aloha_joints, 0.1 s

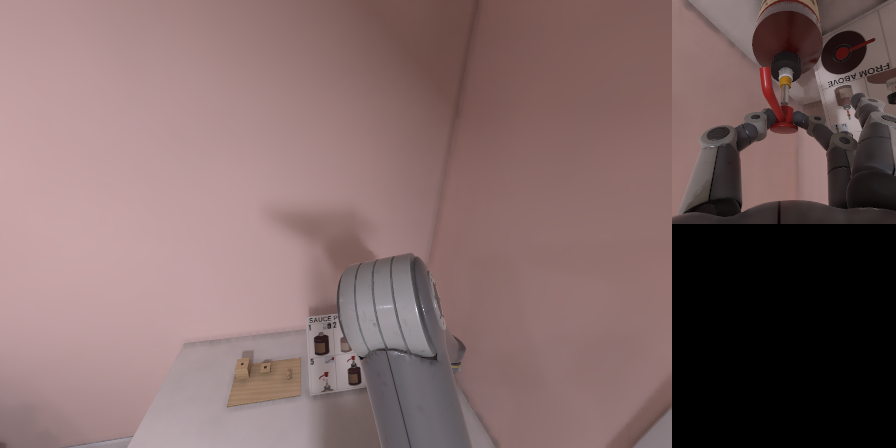R joints -39 27 -60 137 -52 -17 -9, 550 -175 274, 52 -29 -80, 47 88 -2, 19, tips 0 -22 175, 30 95 176, 0 20 177, -30 95 176. Torso joints 874. Base. Camera 33 157 979, 92 0 -39, 0 -100 0
[-0.685, 0.472, -1.045, 2.391, -0.901, -0.289, -0.165, 0.12, 0.000, -0.022, 0.175, 0.030, 0.095, 0.176, 0.000, 0.020, 0.177, -0.030, 0.095, 0.176, 0.874, 0.000, 0.000, 0.000]

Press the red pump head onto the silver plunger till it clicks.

[-0.685, 0.472, -1.046, 2.392, -0.901, -0.290, -0.165, 0.03, 0.000, -0.002, 0.166, 0.030, 0.095, 0.175, 0.000, -0.011, 0.162, -0.030, 0.095, 0.176, 0.874, 0.000, 0.000, 0.000]
